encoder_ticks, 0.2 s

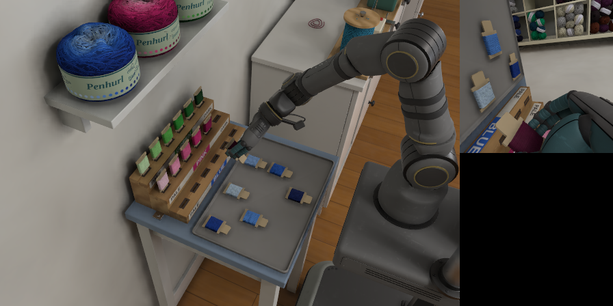R joints -14 16 -28 126 -92 -50 1, 485 33 115, 61 -2 -79, 7 100 3, 30, tips 13 18 104, 18 60 105, 4 61 105. Torso joints 541. Base. Camera 184 726 922, 28 -61 -74, -91 -42 0
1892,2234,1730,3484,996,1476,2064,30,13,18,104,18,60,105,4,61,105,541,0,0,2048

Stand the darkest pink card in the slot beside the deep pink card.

1983,2309,1714,3418,1079,1368,1886,15,14,28,102,17,54,104,4,57,104,541,0,0,2048
